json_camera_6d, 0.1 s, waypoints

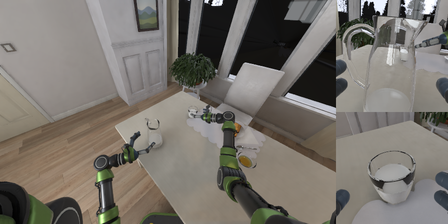R 243 6 891, -32 -24 92, 93 -24 26, 97, tips 0 -58 145, 12 57 147, -12 56 147. L -137 164 673, 57 -55 61, 82 38 -43, 102, tips 0 60 146, 12 -59 147, -12 -59 147. Camera 1469, 0 -74 -67
{"right": {"position": [0.243, 0.006, 0.891], "rotation": [-0.158, -0.941, -0.299, 0.934, -0.241, 0.263], "gripper": 0.097, "thumb": [0.000, -0.058, 0.145], "index": [0.012, 0.057, 0.147], "middle": [-0.012, 0.056, 0.147]}, "left": {"position": [-0.137, 0.164, 0.673], "rotation": [-0.003, -0.742, -0.670, 0.818, 0.383, -0.428], "gripper": 0.102, "thumb": [0.000, 0.060, 0.146], "index": [0.012, -0.059, 0.147], "middle": [-0.012, -0.059, 0.147]}}

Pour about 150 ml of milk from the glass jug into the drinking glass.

{"right": {"position": [0.246, 0.004, 0.878], "rotation": [-0.162, -0.940, -0.301, 0.933, -0.245, 0.263], "gripper": 0.098, "thumb": [0.000, -0.059, 0.145], "index": [0.012, 0.057, 0.147], "middle": [-0.012, 0.057, 0.147]}, "left": {"position": [-0.142, 0.164, 0.663], "rotation": [0.005, -0.738, -0.675, 0.822, 0.388, -0.417], "gripper": 0.104, "thumb": [0.000, 0.061, 0.146], "index": [0.012, -0.060, 0.147], "middle": [-0.012, -0.059, 0.147]}}
